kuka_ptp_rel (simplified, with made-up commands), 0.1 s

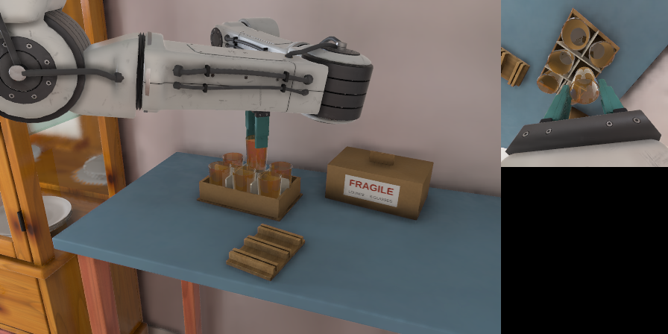R joints 51 82 -87 111 84 -96 106, 842 -32 139, 0 0 -100, 72 69 0, 52. Torso joints 408. Base. Camera 8 -416 461, 83 40 -39, 43 -90 0

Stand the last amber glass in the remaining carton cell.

PTP_REL {A1 0.03, A2 -1.11, A3 -1.38, A4 -0.41, A5 -1.54, A6 0.94, A7 -0.28}
GRIP(46.2)
